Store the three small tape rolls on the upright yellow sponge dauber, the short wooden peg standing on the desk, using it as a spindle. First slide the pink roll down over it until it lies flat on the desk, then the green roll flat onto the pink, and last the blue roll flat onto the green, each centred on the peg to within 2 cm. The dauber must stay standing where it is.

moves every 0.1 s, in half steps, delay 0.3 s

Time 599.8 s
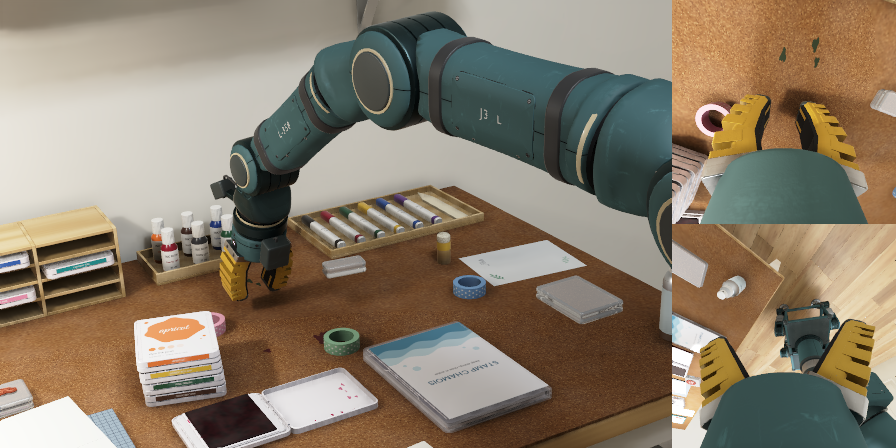C522 R620592512500600500595500469087e639498444 L464644561484595528586500550031e514558487

L455500441
L467500459
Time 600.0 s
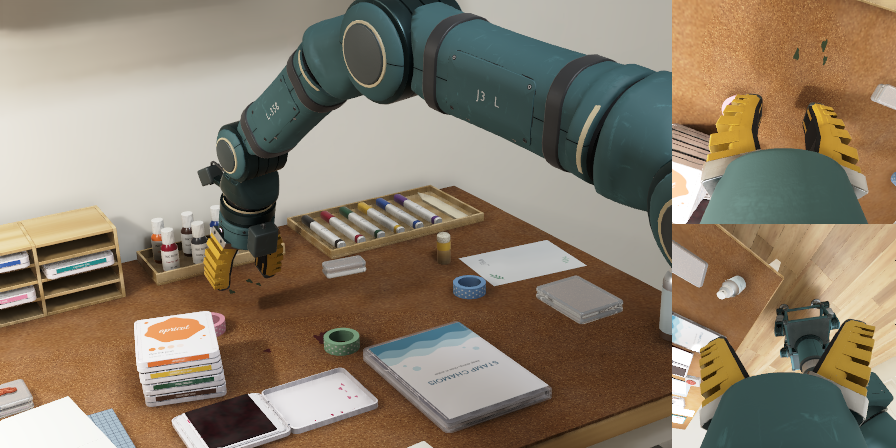C522 R621592512500600500595500469087e639498444 L460638556484595528586500550058e512551484

L486500482
hold
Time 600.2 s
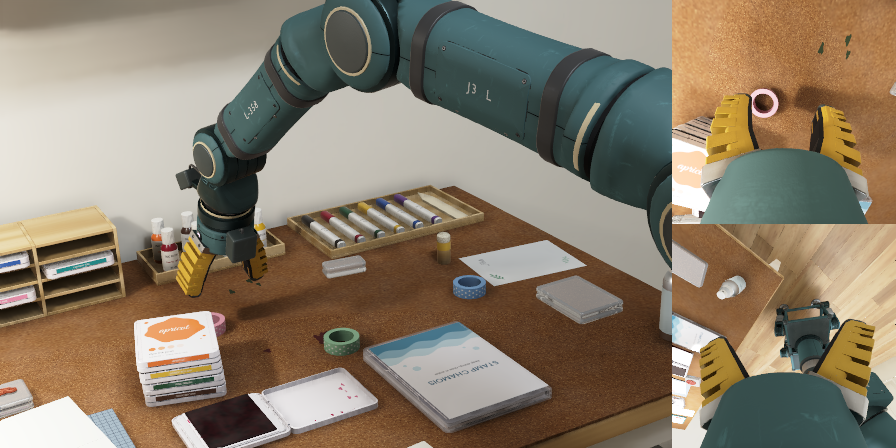C522 R621592512500600500595500469087e639498444 L453638547484595528586500550061e507546478

hold
hold
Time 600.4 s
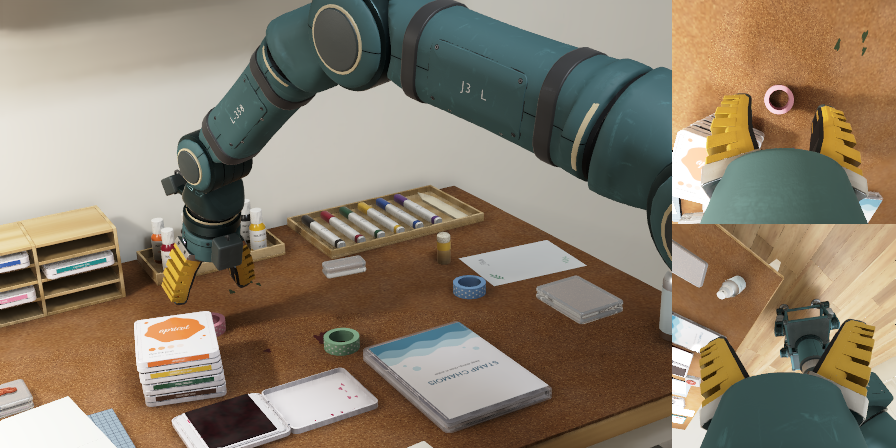C522 R620592512500600500595500469087e639498444 L451638545484595528586500550061e505546477

L500500500
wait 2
L498518501
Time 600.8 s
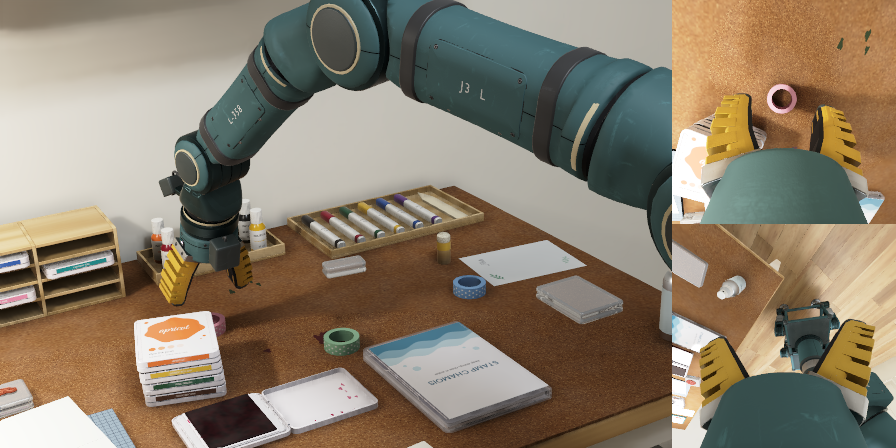C522 R620592512500600500595500469087e639498444 L451638545484595528586500550061e505546477

L495536503
L495548505
L497544505
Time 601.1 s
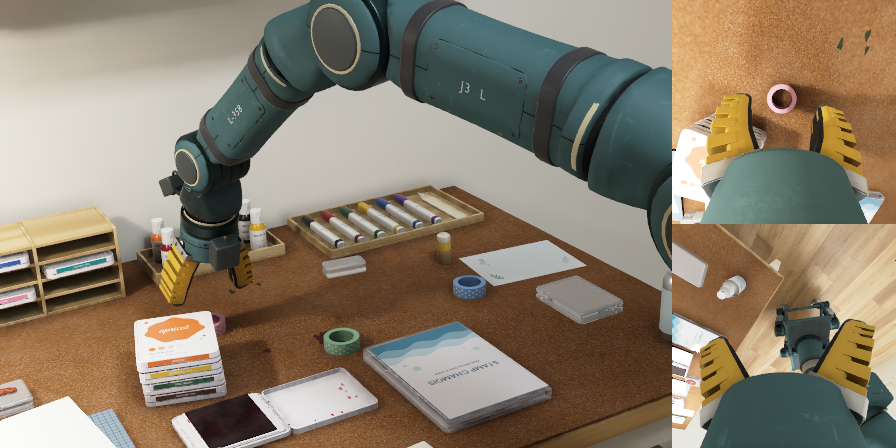C522 R620592512500600500595500469087e639498444 L451638545484595528586500550061e505546477

L499536504
L499526504502500500467
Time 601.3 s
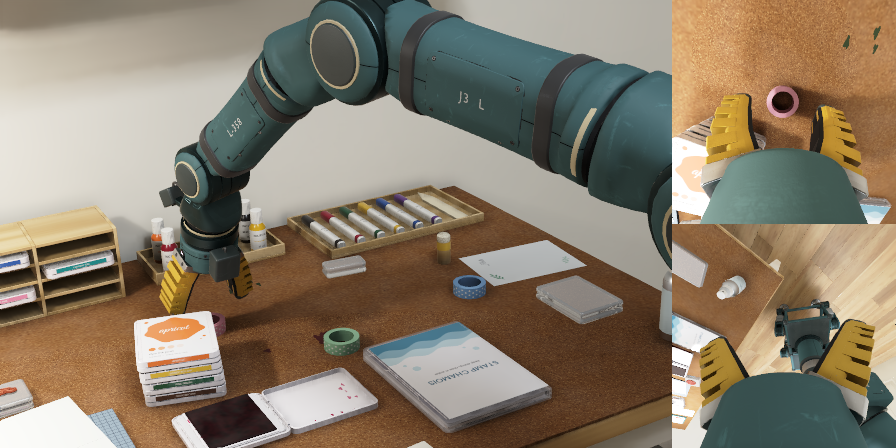C522 R620592513500600500595500469087e639498444 L450644545484595528586500550061e505551478

L499518504
hold
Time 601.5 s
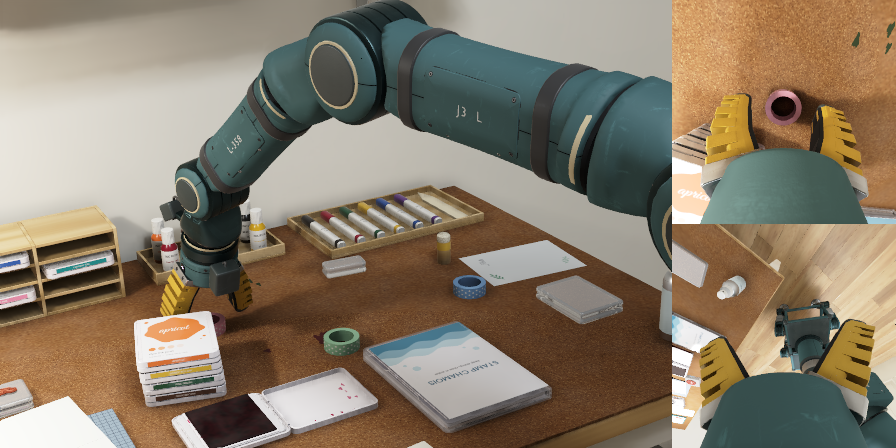C522 R620592512500600500595500469087e639498444 L450648546484595528586500550061e505555479

L500502502
hold
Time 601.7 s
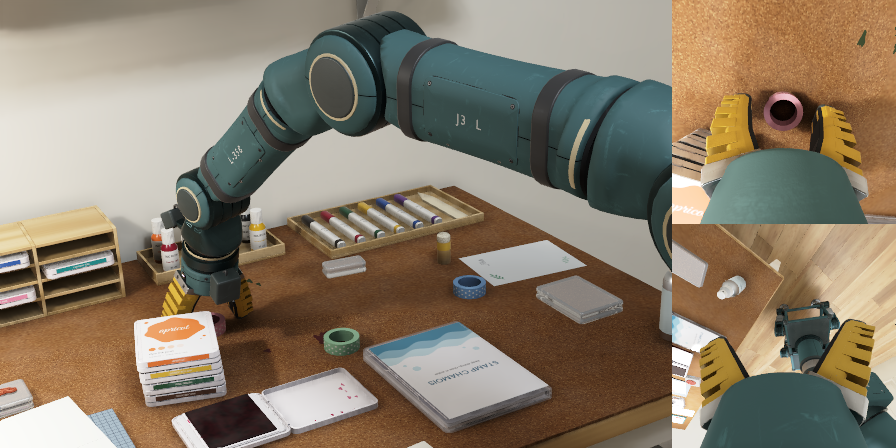C522 R620592512500600500595500469087e639498444 L450650546484595528586500550061e504557479

hold
hold
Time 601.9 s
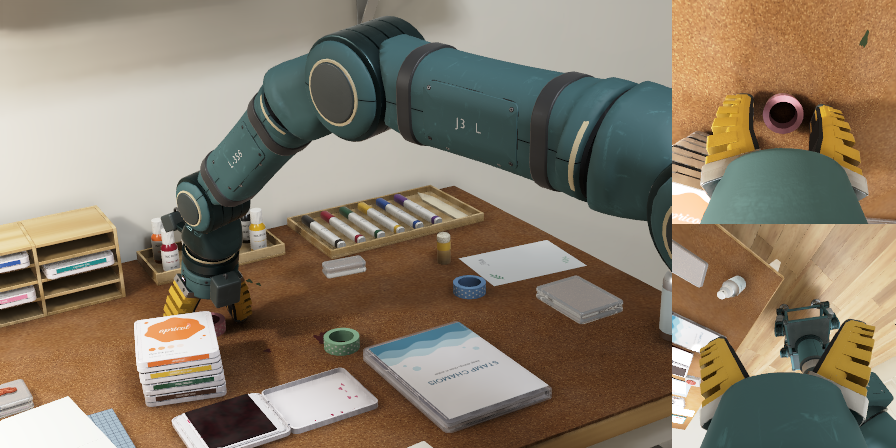C522 R620592512500600500595500469087e639498444 L450650546484595528586500550051e504558479

hold
hold
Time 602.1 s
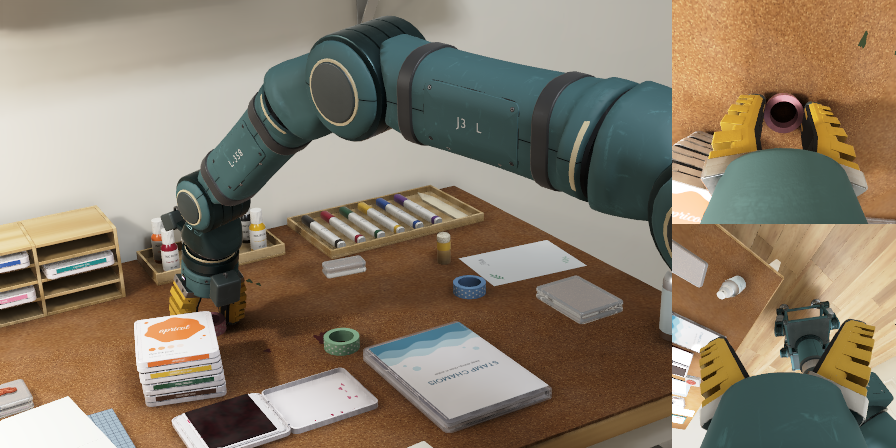C522 R621592512500600500595500469087e639498444 L450650546484594528586500550040e504558479

L500478500500500500490
L504452501
L520426511
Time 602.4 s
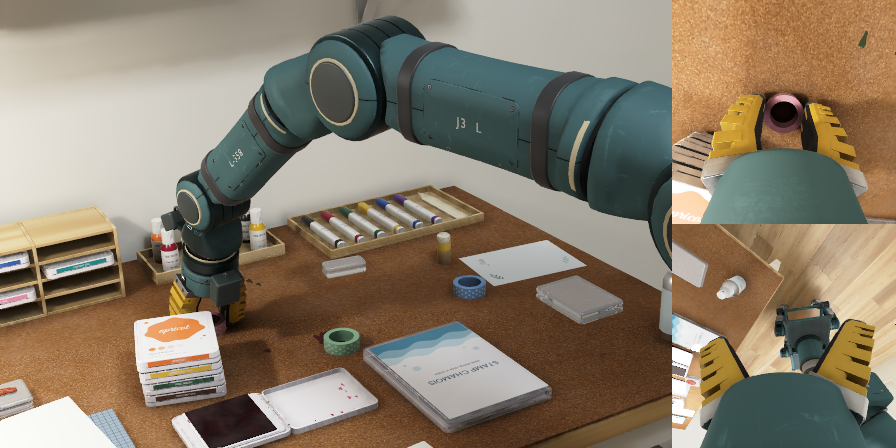C522 R621592512500600500595500469087e639498444 L450650546484595528586500550040e504558479

L542422523
L566442540498504500500
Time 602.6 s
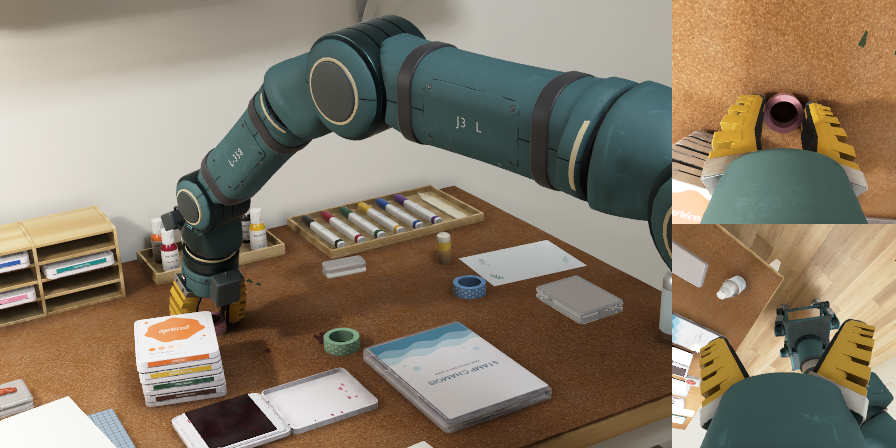C522 R620592513500600500595500469087e639498444 L450649546484595528586500550039e504556479

L585474548498506500500
L595490555500506500500
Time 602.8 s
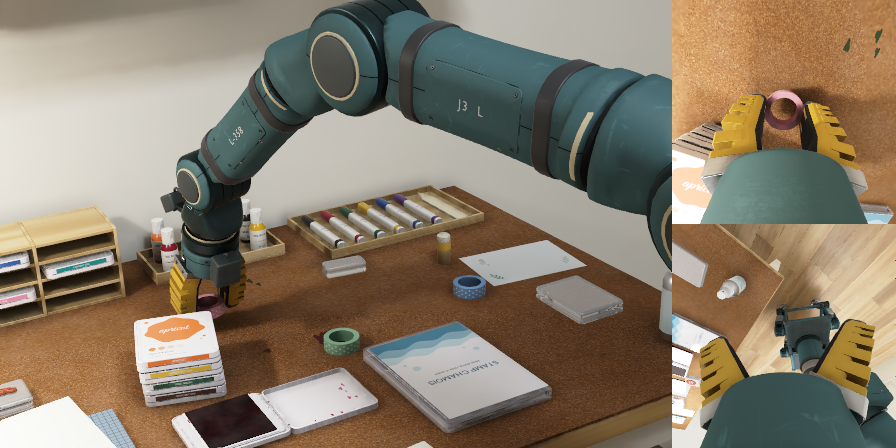C522 R620592512500600500595500469087e639498444 L452641547484594529586500550037e506550479

L599492558500506500500
L601492559
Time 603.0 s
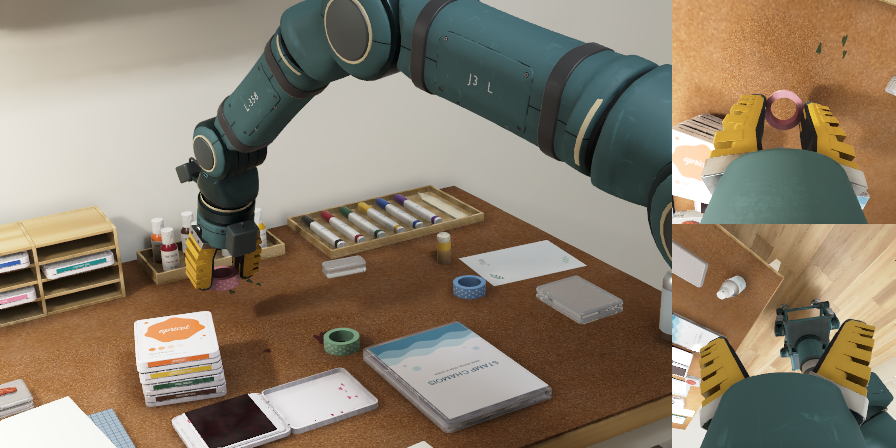C522 R621592512500600500595500469087e639498444 L458634551484595529587500549037e510543480

L599492556500504500500
L595492555500506500500
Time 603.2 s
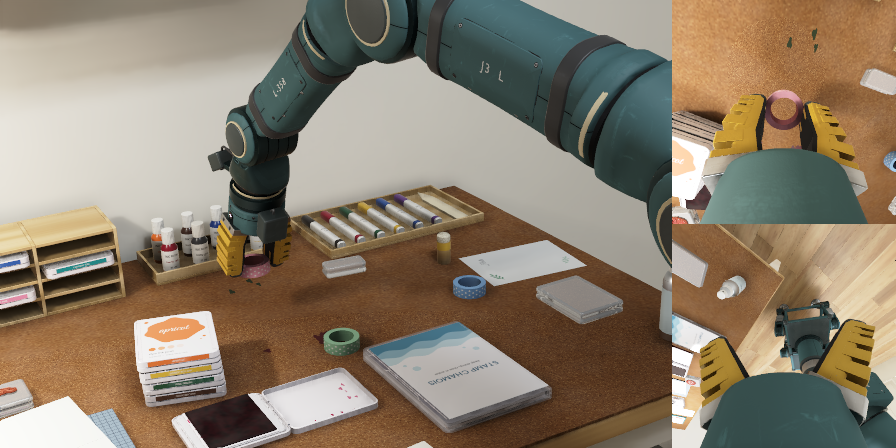C522 R620592513500600500595500469087e639498444 L468633556485595529588500547037e515541483

L597492556500506500500
L599494556500506500500
